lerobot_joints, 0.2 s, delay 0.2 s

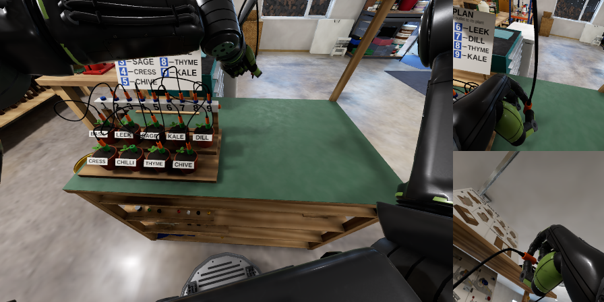R joints 128 28 -62 78 0 -73 44, 506 -255 792, 87 -49 0, 1 0 100, 1, tips 18 35 106, 19 57 107, 6 45 63, -10 43 56, -22 42 51. L joints 122 3 -100 83 76 -51 119, 529 -194 321, 13 -69 -71, -99 -16 -2, 1, tips 18 -34 106, 18 -57 108, 7 -44 69, -10 -40 61, -21 -40 55. Torso joints 376. Base. Camera 100 -18 493, 65 -14 -74, -21 -98 0
{"right_j1.pos": 128.2, "right_j2.pos": 28.2, "right_j3.pos": -61.9, "right_j4.pos": 78.2, "right_j5.pos": 0.3, "right_j6.pos": -72.6, "right_j7.pos": 43.9, "right_grip.pos": 1, "right_thumb_x.pos": 18.1, "right_thumb_y.pos": 34.9, "right_thumb_z.pos": 106.3, "right_index_x.pos": 18.8, "right_index_y.pos": 56.5, "right_index_z.pos": 106.8, "right_middle_x.pos": 6.5, "right_middle_y.pos": 45.4, "right_middle_z.pos": 62.6, "right_ring_x.pos": -9.7, "right_ring_y.pos": 42.7, "right_ring_z.pos": 56.0, "right_little_x.pos": -21.9, "right_little_y.pos": 42.0, "right_little_z.pos": 50.9, "left_j1.pos": 122.4, "left_j2.pos": 2.9, "left_j3.pos": -99.6, "left_j4.pos": 82.6, "left_j5.pos": 75.8, "left_j6.pos": -51.0, "left_j7.pos": 119.3, "left_grip.pos": 1, "left_thumb_x.pos": 18.1, "left_thumb_y.pos": -34.0, "left_thumb_z.pos": 105.9, "left_index_x.pos": 18.5, "left_index_y.pos": -56.6, "left_index_z.pos": 108.2, "left_middle_x.pos": 6.5, "left_middle_y.pos": -43.6, "left_middle_z.pos": 68.7, "left_ring_x.pos": -9.7, "left_ring_y.pos": -39.8, "left_ring_z.pos": 61.1, "left_little_x.pos": -20.7, "left_little_y.pos": -40.0, "left_little_z.pos": 55.1, "t1.pos": 375.6, "forward.pos": 0.0, "left.pos": 0.0, "turn_left.pos": 0.0}

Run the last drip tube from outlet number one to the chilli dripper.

{"right_j1.pos": 128.2, "right_j2.pos": 28.1, "right_j3.pos": -61.9, "right_j4.pos": 78.2, "right_j5.pos": 0.3, "right_j6.pos": -72.6, "right_j7.pos": 43.9, "right_grip.pos": 0, "right_thumb_x.pos": 19.6, "right_thumb_y.pos": 49.8, "right_thumb_z.pos": 98.5, "right_index_x.pos": 21.8, "right_index_y.pos": 42.7, "right_index_z.pos": 97.2, "right_middle_x.pos": 6.5, "right_middle_y.pos": 45.0, "right_middle_z.pos": 62.9, "right_ring_x.pos": -9.9, "right_ring_y.pos": 42.1, "right_ring_z.pos": 56.4, "right_little_x.pos": -21.5, "right_little_y.pos": 42.0, "right_little_z.pos": 51.1, "left_j1.pos": 122.4, "left_j2.pos": 2.9, "left_j3.pos": -99.6, "left_j4.pos": 82.7, "left_j5.pos": 75.8, "left_j6.pos": -51.0, "left_j7.pos": 119.3, "left_grip.pos": 0, "left_thumb_x.pos": 18.3, "left_thumb_y.pos": -40.2, "left_thumb_z.pos": 102.9, "left_index_x.pos": 19.6, "left_index_y.pos": -48.6, "left_index_z.pos": 103.8, "left_middle_x.pos": 6.5, "left_middle_y.pos": -43.7, "left_middle_z.pos": 63.4, "left_ring_x.pos": -9.7, "left_ring_y.pos": -40.8, "left_ring_z.pos": 57.2, "left_little_x.pos": -21.2, "left_little_y.pos": -40.9, "left_little_z.pos": 51.4, "t1.pos": 375.6, "forward.pos": 0.0, "left.pos": 0.1, "turn_left.pos": 0.0}
